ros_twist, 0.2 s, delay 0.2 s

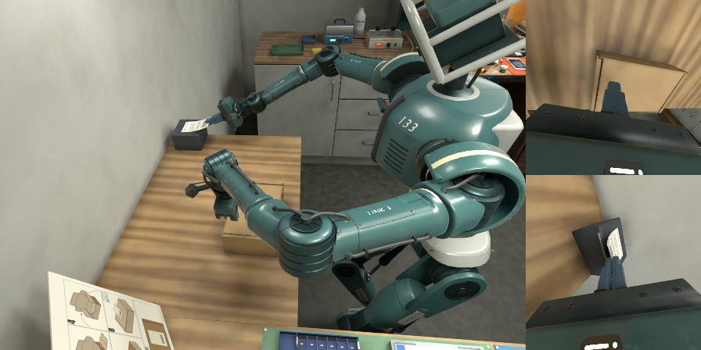R 690 -441 103, 91 -1 -41, 41 0 91, 0. L 512 76 128, -2 -20 -98, -6 -98 20, 0. Base. Camera 356 690 798, 9 -76 -65, -100 -8 -4

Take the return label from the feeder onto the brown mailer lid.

right_twist: {linear: {x: -0.001, y: 0.000, z: 0.002}, angular: {x: 0.00, y: 0.00, z: 0.00}}
right_gripper: {position: 0.000}
left_twist: {linear: {x: 0.000, y: 0.000, z: 0.000}, angular: {x: 0.00, y: 0.00, z: 0.00}}
left_gripper: {position: 0.000}
cmd_vel: {linear: {x: 0.000, y: 0.000}, angular: {z: 0.00}}
